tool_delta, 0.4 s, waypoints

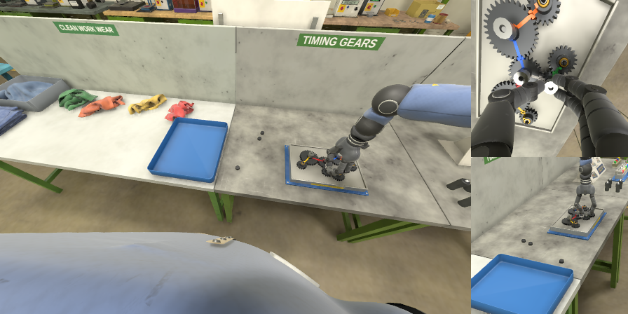R 455 639 400, -2 100 -2, 10 -2 -99, 13, tips 0 -19 175, 15 14 177, -15 19 178. Base. Camera 716, 0 81 59, 100 1 0

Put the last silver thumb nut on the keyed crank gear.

R501503500502498587487t500528486i500482493m500473488 B500500500
